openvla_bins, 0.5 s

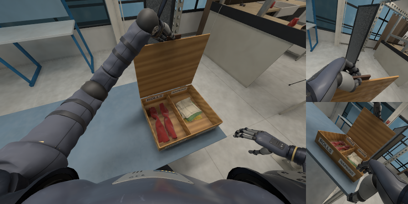R 453 206 509, -16 40 90, -57 -78 24, 79, tips 15 0 124, 21 94 125, 4 94 125, -12 94 122, -28 95 107. L 95 -328 511, 74 9 66, 39 75 -54, 4, tips 16 -39 123, 21 -57 125, 4 -58 124, -13 -57 122, -27 -56 109. Base. Head 0 54. Camera 716, 0 -58 -81

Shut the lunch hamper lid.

128 128 128 128 128 128 210 128 128 128 128 128 128 128 128 128 128 128 128 128 128 128 148 171 101 157 123 141 0 128 128 128 128 128 128 128 128 128 128 128 128 128 128 128 128 128 128 128 128
